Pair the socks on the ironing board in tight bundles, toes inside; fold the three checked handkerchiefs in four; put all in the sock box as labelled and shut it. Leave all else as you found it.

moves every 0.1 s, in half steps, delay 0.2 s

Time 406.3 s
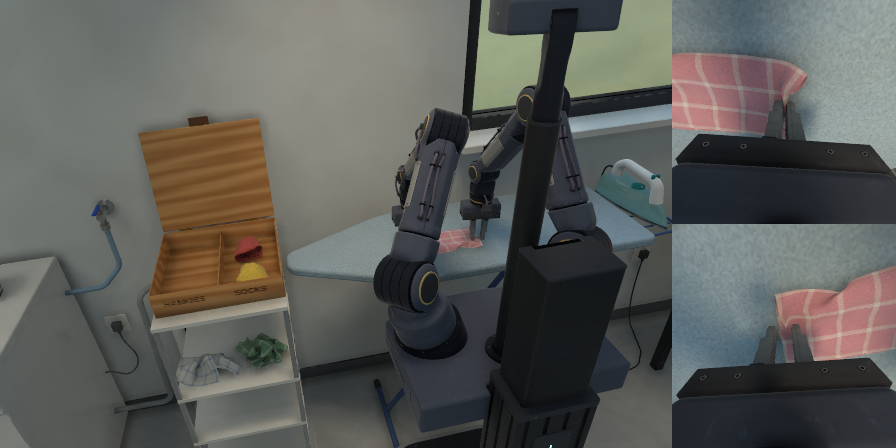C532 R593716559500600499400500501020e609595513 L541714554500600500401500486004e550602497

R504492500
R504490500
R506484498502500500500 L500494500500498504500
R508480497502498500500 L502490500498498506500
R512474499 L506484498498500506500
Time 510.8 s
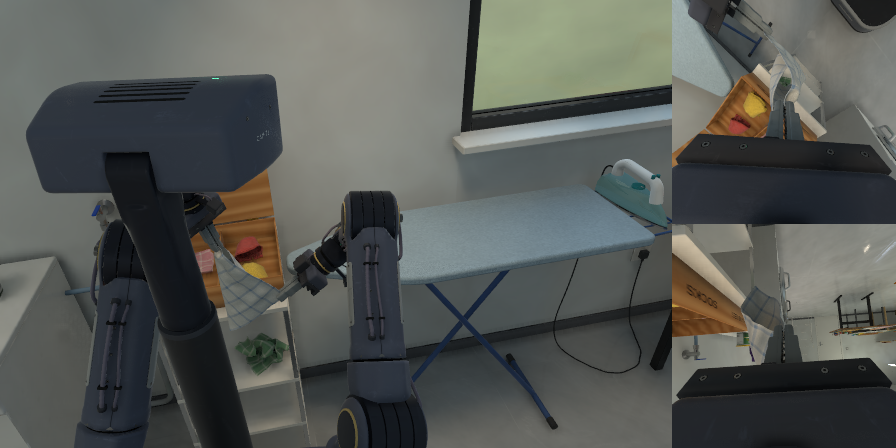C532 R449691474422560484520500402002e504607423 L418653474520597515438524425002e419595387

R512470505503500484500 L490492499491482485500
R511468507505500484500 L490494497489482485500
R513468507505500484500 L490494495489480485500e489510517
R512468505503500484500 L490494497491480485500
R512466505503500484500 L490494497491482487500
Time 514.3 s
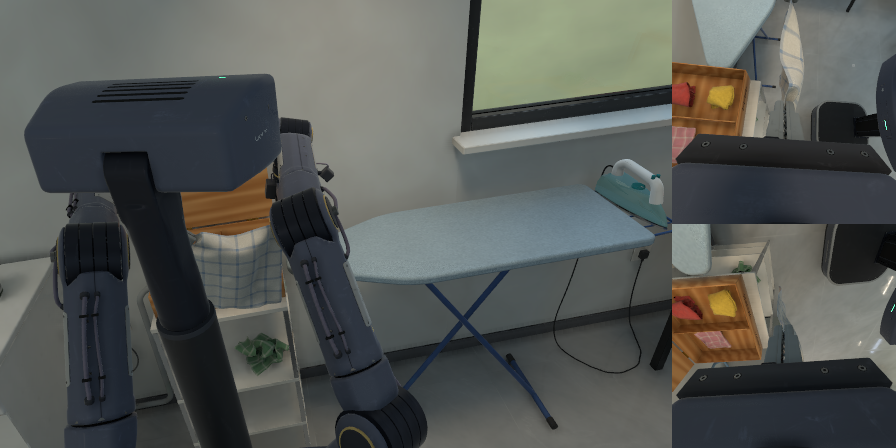C532 R455649483477597495520500402002e478599408 L406647473565574513520500402002e400598393

hold
hold
hold
hold
hold
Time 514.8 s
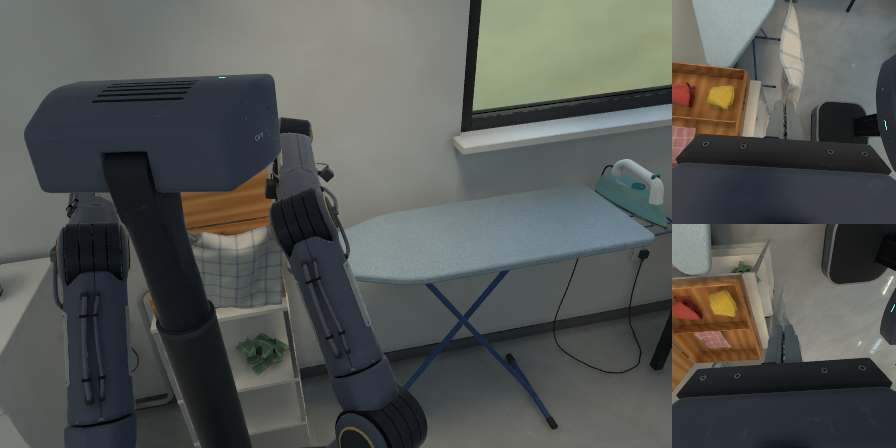C532 R455649483477597495520500402002e478599408 L406646473565574513520500402002e400598393

hold
hold
hold
hold
hold
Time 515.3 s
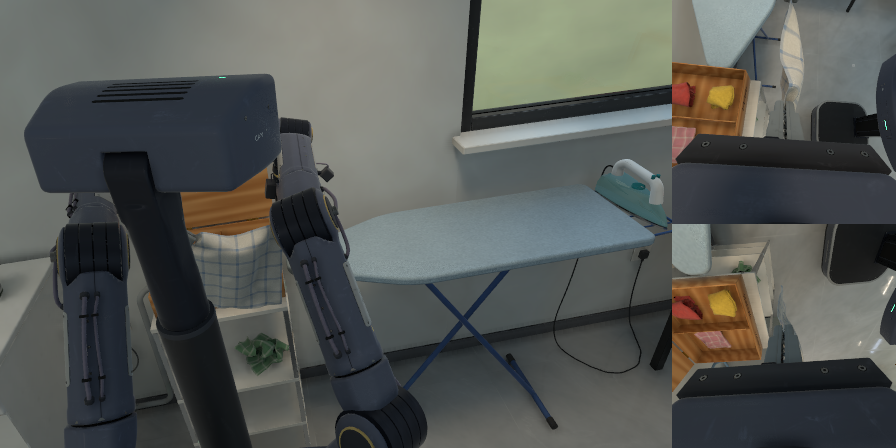C532 R455649483477597495520500402002e478599408 L406647473565574513520500402002e400598393

B501498500
B503493500
B506487500
B509481500
B511475500
B514469500
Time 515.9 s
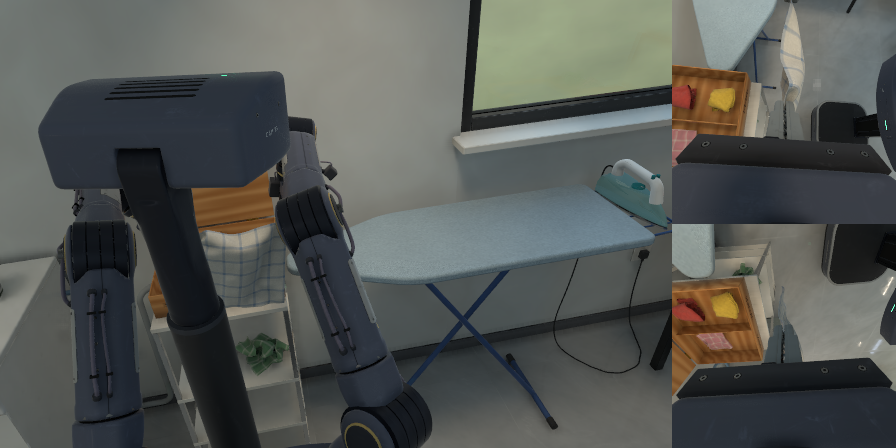C532 R459649486477597495520500402002e483599411 L410646476566574513520500402002e405598397

B517463500
B519458500
B521454500
B523449500
B525445500
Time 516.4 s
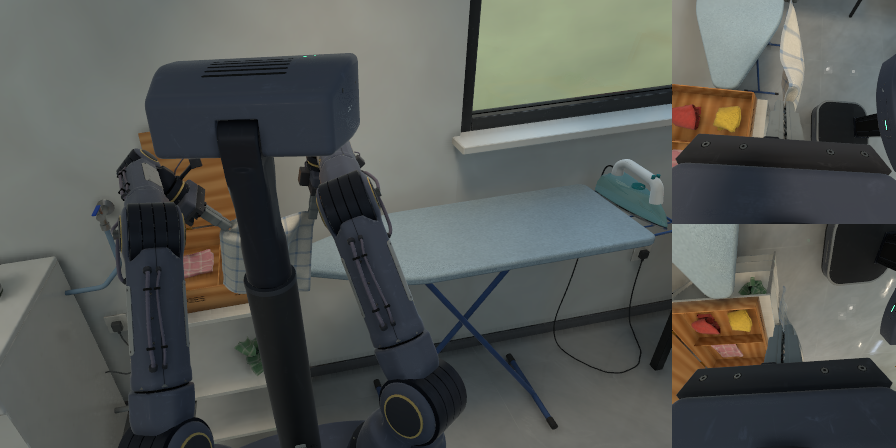C532 R477649499477597495520500402002e501599424 L429647489566574513520500402002e423598410

B526442500
B527439500
B529436500
B531433500
B531433500
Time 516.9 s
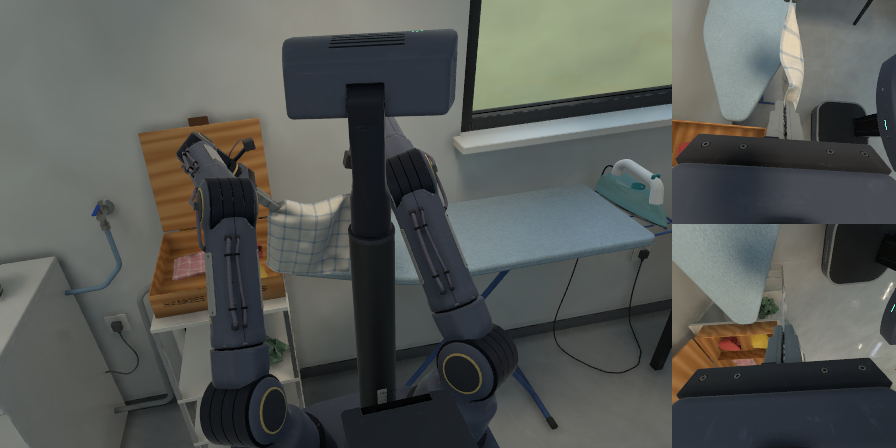C532 R505649519477597495520500402002e529599444 L457646509566574513520500402002e451598430

B530433500
B531431500
B531432500
B531433500
B530435500
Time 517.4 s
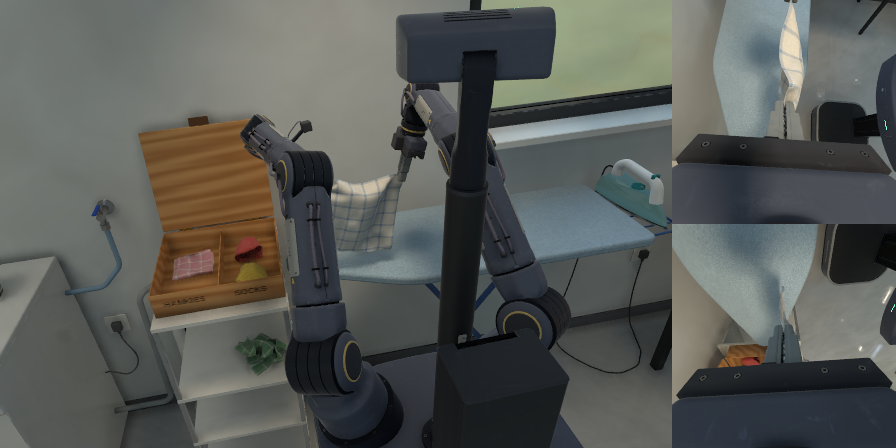C532 R534649539477597495520500402002e554599462 L486646530565574513520500402002e476598448

B528438500
B526441500
B525443500
B523449499
B522451500
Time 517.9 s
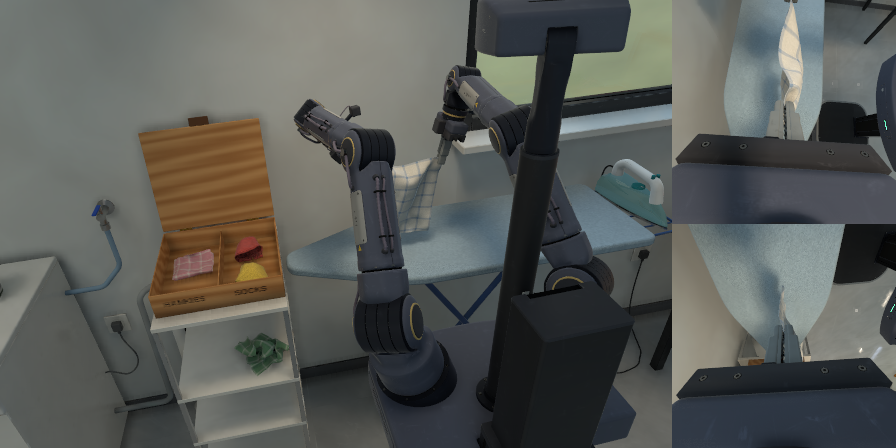C532 R564649561476597495520500402002e585599484 L516646551565575513520500402002e507598470

B520456500
B518461500
B515468500
B512474500
B509480500
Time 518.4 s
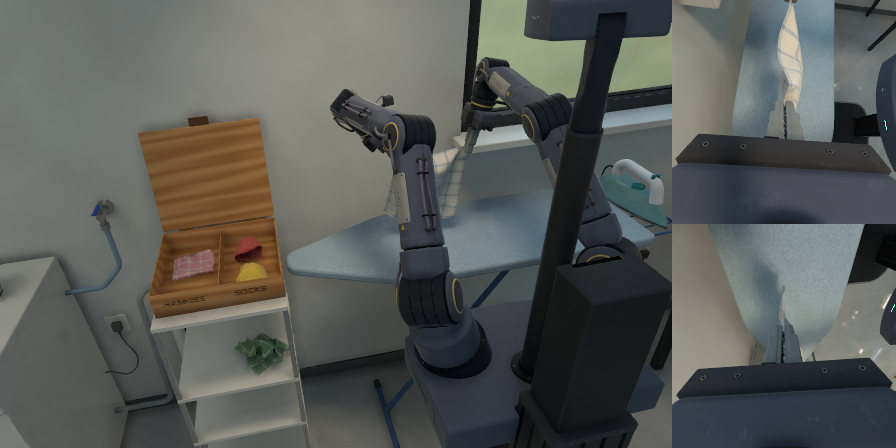C532 R587649578476597495520500402002e610599502 L538647568565575513520500402002e532598488

B506485500
B504491500
hold
hold
hold
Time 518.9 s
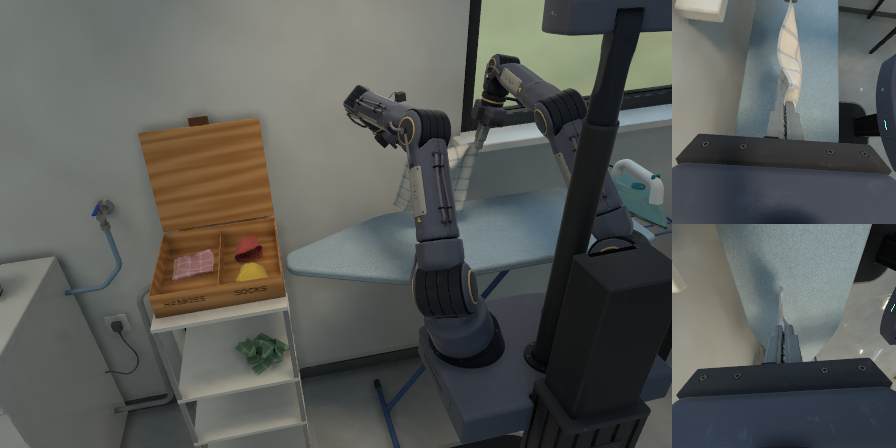C532 R593649582476597495520500402002e616599506 L545646572565575513520500402002e538598492

hold
hold
hold
hold
hold
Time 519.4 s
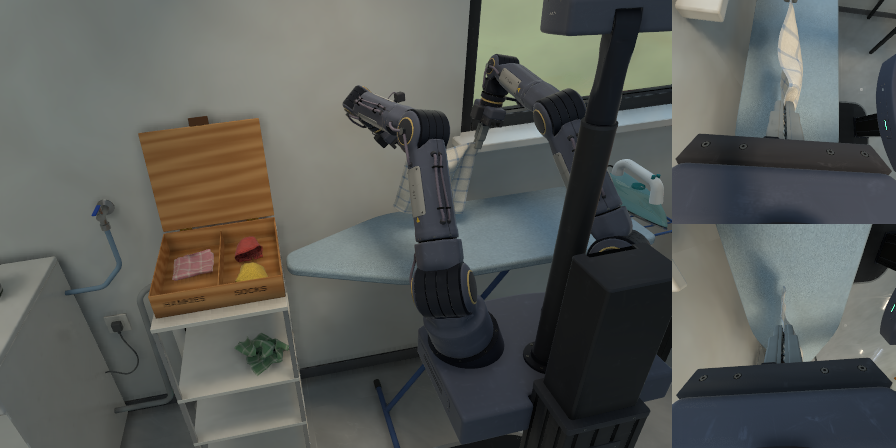C532 R592649582477597495520500402002e616599506 L544647572565574513520500402002e538598492

hold
hold
hold
R502500498502500498500 L500498496502500496500
R504500498502500494500 L498498496501500492500
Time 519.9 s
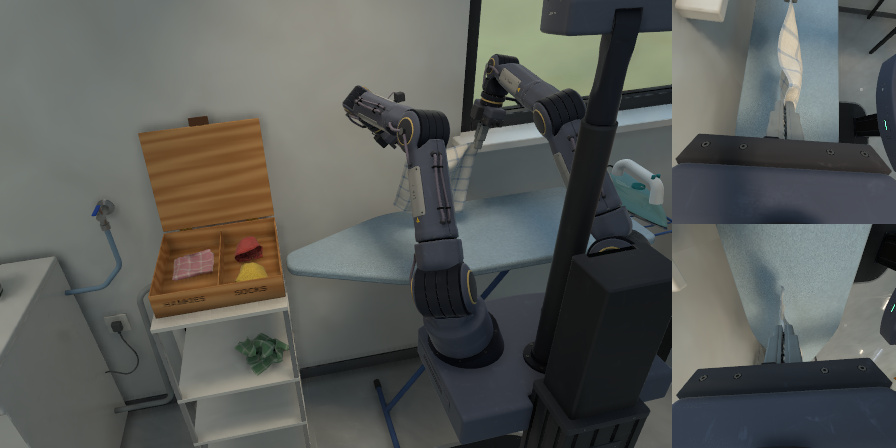C532 R592649582477597495520500402002e616599506 L544647572565574513520500402002e538598492

R504500498502500494500 L496498496501498490500
R504500498502500494500e486508503 L496498498501498490500
R506500498502500494500e482510501 L498498496501500492500
R506500498501498492500e482510503 L498500496501500492500
R506500498501498492500 L496500496503500490500
